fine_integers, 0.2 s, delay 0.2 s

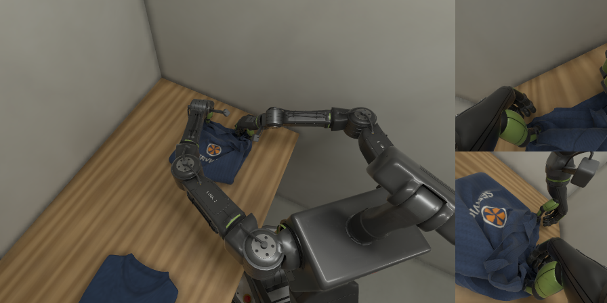R 557 61 42, 0 -1 -100, 78 63 -1, 27, tips 15 26 124, 21 68 125, 4 68 125, -12 68 122, -28 70 109. L 691 188 42, 0 0 -100, -91 42 0, 25, tips 15 -27 125, 21 -67 126, 4 -67 125, -13 -68 122, -28 -70 109. Base. Camera -4 356 984, 46 -19 -87, -28 -96 5
55725,6052,4175,13505,28308,-134,2660,1508,2609,12420,2085,6767,12522,393,6771,12504,-1232,6812,12185,-2767,6974,10929,69117,18761,4227,-16852,26467,46,2537,1522,-2690,12462,2090,-6716,12568,422,-6737,12542,-1266,-6791,12158,-2785,-6968,10898,0,0,0

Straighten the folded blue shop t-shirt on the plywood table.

55765,5981,6313,13504,28308,-136,2668,1511,2545,12431,2093,6795,12513,395,6801,12507,-1230,6819,12182,-2827,6909,10966,69152,18792,6245,-16851,26469,42,2547,1500,-2603,12512,2088,-6709,12569,391,-6732,12550,-1236,-6797,12146,-2780,-6975,10895,-2,10,-4
